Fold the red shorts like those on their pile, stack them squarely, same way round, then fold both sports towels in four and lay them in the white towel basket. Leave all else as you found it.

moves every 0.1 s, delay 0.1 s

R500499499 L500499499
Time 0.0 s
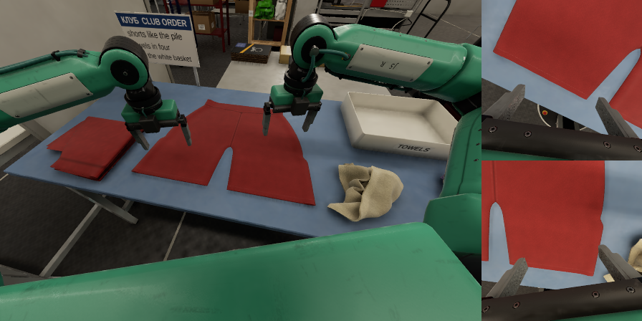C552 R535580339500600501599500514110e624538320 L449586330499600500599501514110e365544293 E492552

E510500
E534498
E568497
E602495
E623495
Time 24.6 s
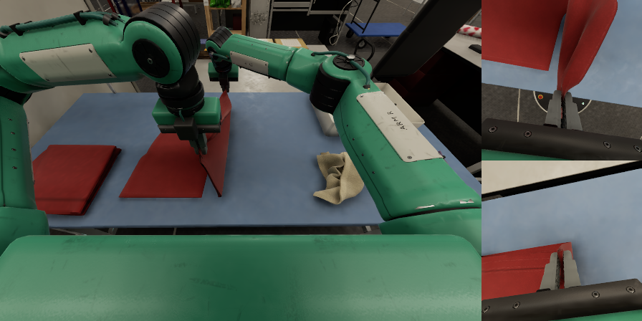C555 R486602417500593537600500501007e556548335 L478576309500600500600500500004e387535319 E500555

R514499499 L514499498 B501514500
R515498498 L515499497 B501514500
R516499498 L515499497 B501515500
R515499498 L515499498 B501515500
R516499498 L516499498 B501516500
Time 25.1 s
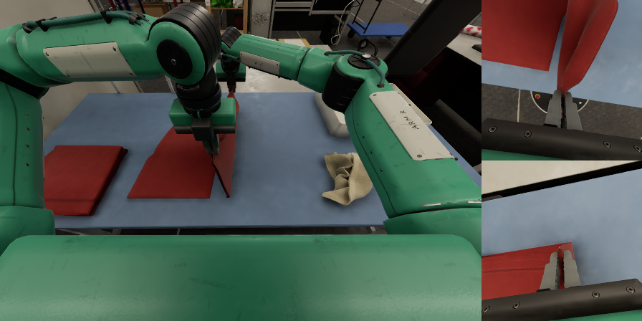C555 R494603416500593537600500501007e564548335 L486576308500600500600500501004e395534323 E500555

R516499498 L516499498 B500516500
R517499498 L517499498 B501516500
R517498498 L517499497 B501517500
R517499499 L517499498 B501517500
R517499499 L517499498 B501517500
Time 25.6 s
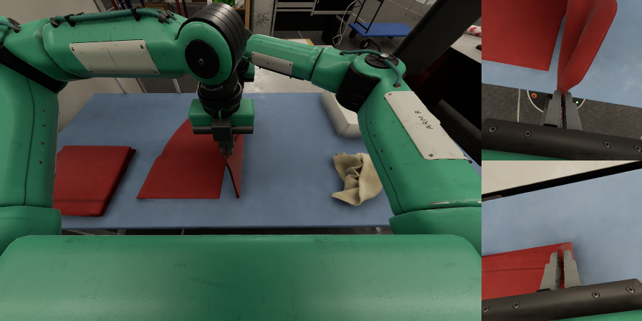C555 R502602416500593537600500501007e573548335 L495576308500600500600500500004e404532326 E500555

R517499497 L517499497 B501517500
R519499498 L518499498 B501518500
R517499498 L518499498 B501518500
R517498498 L518498498 B501518500
R517499498 L518499497 B501518500
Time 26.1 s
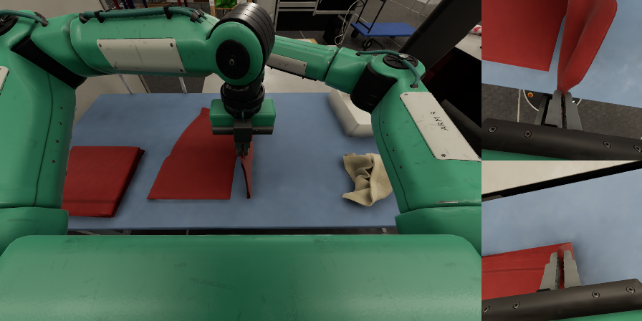C555 R512603415500593537600500501007e581548334 L504576308500600500600500500004e414531329 E500555

R518499499 L517499497 B501518500
R518499498 L517499498 B501518500
R518499498 L518499498499500500500 B501519500
R517498498 L517499497 B501518500
R517498499 L517499498 B501518500
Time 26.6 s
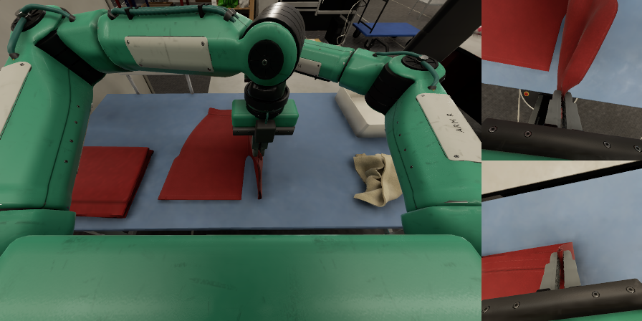C555 R521603415500593537600500501007e589548332 L513576307500600500600500500004e424530331 E500555

R517499499 L517499498 B501518500
R517499498 L517499498 B501518500
R516499498501500500500 L516499498 B501517500
R516499498 L516499498e514496500 B501517500
R517499498 L516499497e514497500 B501517500
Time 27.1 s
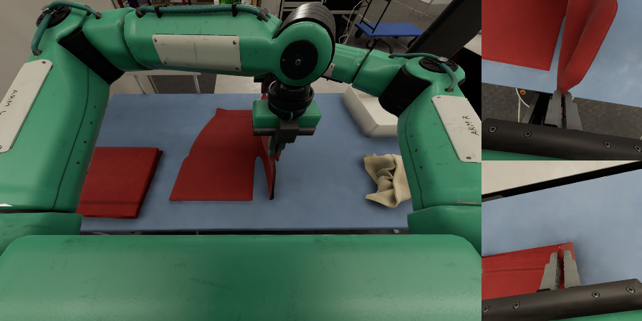C555 R530602414500593537600500501007e597548329 L522576306499600499600501501004e433529332 E500555

R516499498 L515498497 B501517500
R515499498 L515499498 B501516500
R515499499 L515499498 B501516500
R514499499 L515499498 B501515500
R514498498 L514499498 B501515500
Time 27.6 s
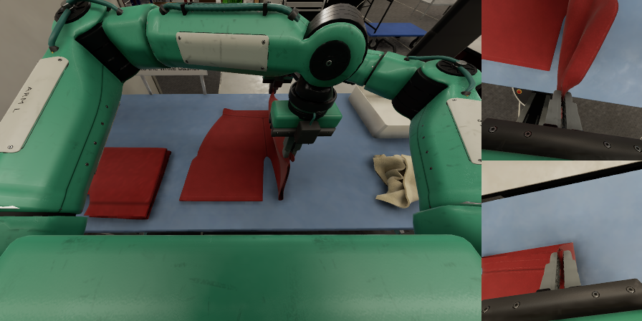C555 R538603414499593538600500501007e603548327 L530576306499600500600501501004e441528331 E500555

R514498498 L513499498 B501515500
R513499499 L513499498 B501515500
R512499499 L512499498 B501514500
R511499498 L512499498 B501513500
R512498498 L511499498 B500512500
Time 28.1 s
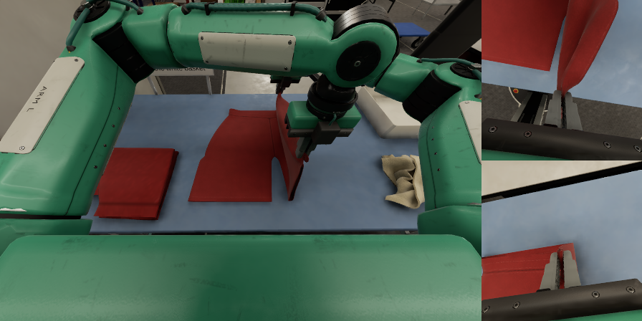C555 R545603414499593537600500501007e607548325 L537576306499600500600501501004e448527331 E500555

R511499499 L511499497 B500512500
R510498499 L510498497 B501511500
R509499499 L509498498 B501511500
R509499499 L508499499 B501510500
R508499499 L508499498 B500509500
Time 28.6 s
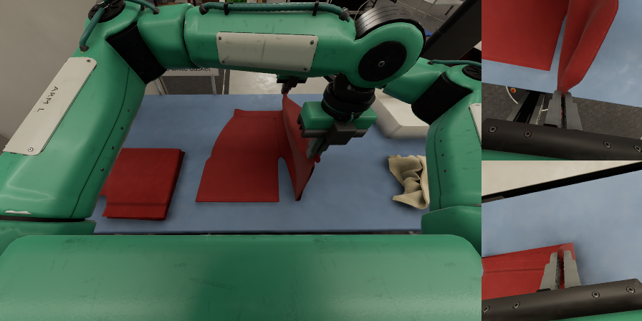C555 R552602413499593537600500501007e612548322 L544576305499600500600501501004e454527330 E500555

R507498498 L507499498 B500508500
R507499498 L507499498 B500508500
R506499499 L506499498 B501507500
R505499499 L505499499 B501507500
R504499499 L504499499 B500506500
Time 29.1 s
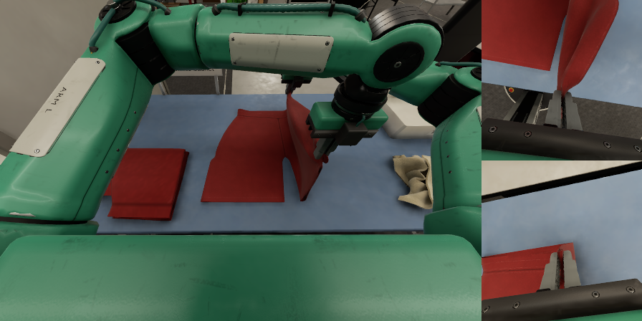C555 R556603413500593537600500501007e615549321 L548576305499600500600501501004e458527330 E500555

R504499499 L503499498 B500505500
R502498498 L502498497 B500503500
R502498499 L502498498 B500503500
R502499500 L502499499
B500502500
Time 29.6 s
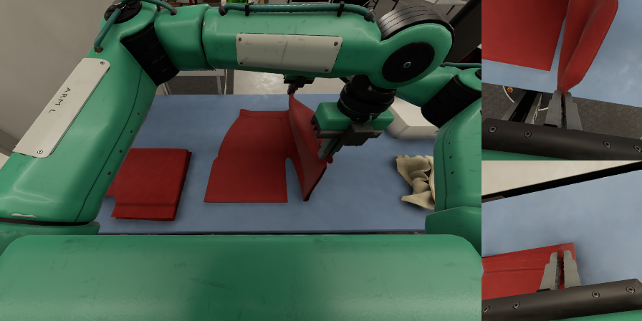C555 R558603413499593537600500501007e616549320 L550576305499600500600501501004e460527329 E500555

L500499499
hold
hold
R500499499
hold
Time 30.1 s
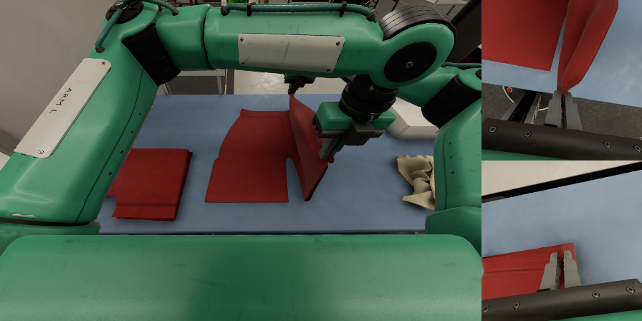C555 R558603413500593537600500501007e616549320 L551576305499600500600501501004e461527329 E500555

hold
hold
L499499499
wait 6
R497496499 L496496498
R494494498500500499500 L492493498500500499500
R492493498500501498500 L490491498500500498500
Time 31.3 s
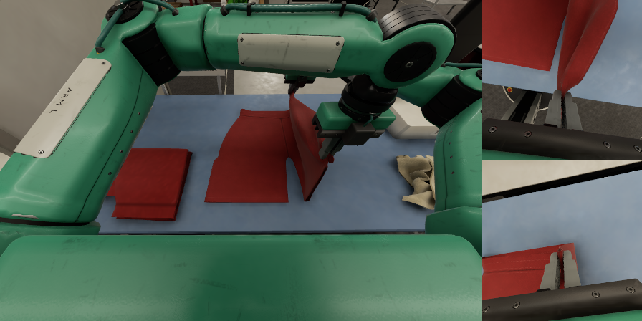C555 R558602413500593537600500501007e616548320 L550576305499600500600501500004e460527329 E500555

R491493499 L489491498500500498500
R490492499501501498500 L488491498500500498500
R490492498501501498500 L487491498500500498500
R488493498500501497500 L485492497500500497500
R486493498500501497500 L482493498500500497500
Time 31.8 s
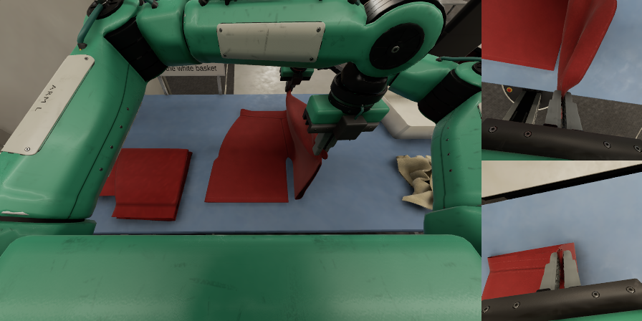C555 R554599412503593538600497499007e613546322 L545572305503600500600497500004e454526330 E500555

R484494499500501497500 L480495498500500496500
R484496499500501496500 L478497498500500496500
R483498499500502495500 L476501498500500496500
R482500499501503495500 L475506498499500495500
R481503499501503494500 L474512498499500494500
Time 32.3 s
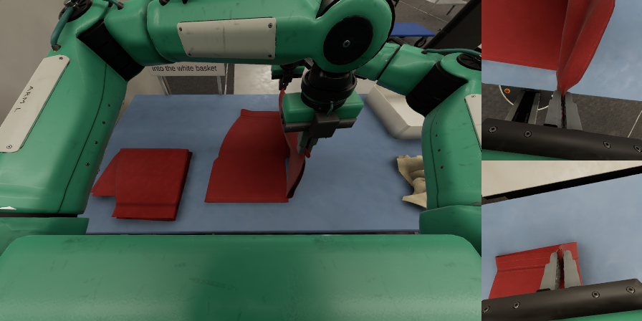C555 R546597412510592537600491497007e605544325 L535570304510600501600490501004e441527331 E500555

R480506498500502494500 L472516498500500493500
R480507499500502494500 L472519498500500493500
R482507499500502494500 L473520499500500493500
R483507499500502493500 L475520499500500494500
R485508499501503493500 L477519499500500493500
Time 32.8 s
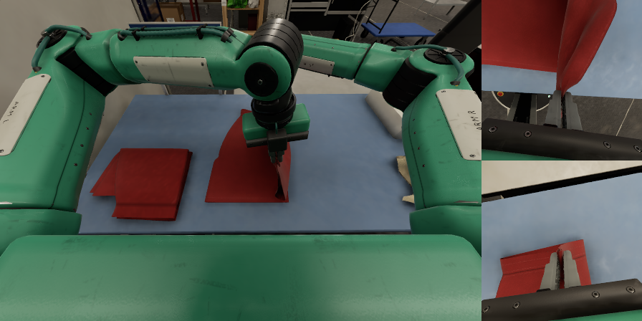C555 R538600412520591537598481493007e594543330 L523578304521598500598479501004e422538332 E500555

R486509499501503493500 L480518498500500493500
R488508499500503494500 L482518498500500493500
R489508498500502494500 L484517499500500494500e469518490
R491508499500502495500 L486515499500500495500e472517491
R493507499500501496500 L488513499500500496500
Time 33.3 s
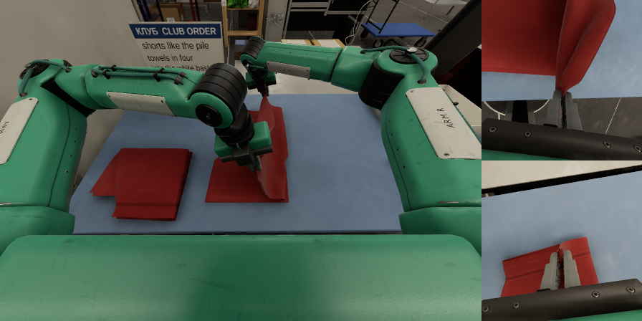C555 R530605412534587535594469488007e582544333 L511588304534594500594466501004e404549329 E500555

R493505499501501496500 L489512498500500496500
R494508498500501497500 L491513498500500497500
R495504499500501497500 L492509499500500497500
R498502499 L496505499
hold
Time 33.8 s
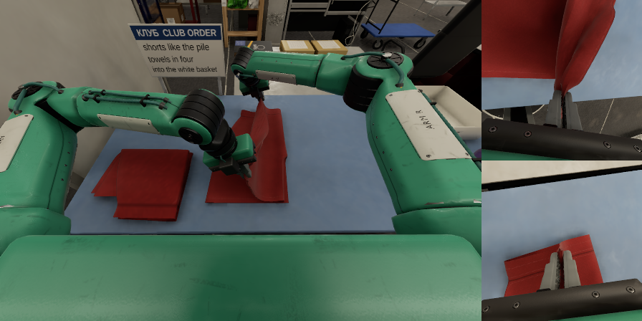C555 R527610412539585534592463486007e575547334 L506596304540592500592460501004e394558324 E500555

hold
hold
L500499499
hold
hold
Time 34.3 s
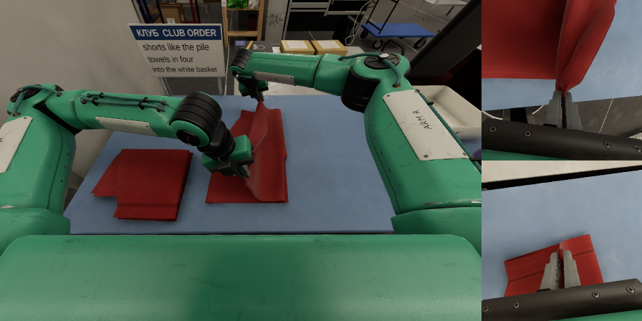C555 R526611412541585534591462485007e574547334 L505597304540591500591460501004e393559324 E500555

hold
hold
R498501499500501499500 L497503499500500498500
R496503499500502498500 L493508499500500497500
R493505499500502496500 L490511499500500496500
R492506499501502495500 L489513498500501495500
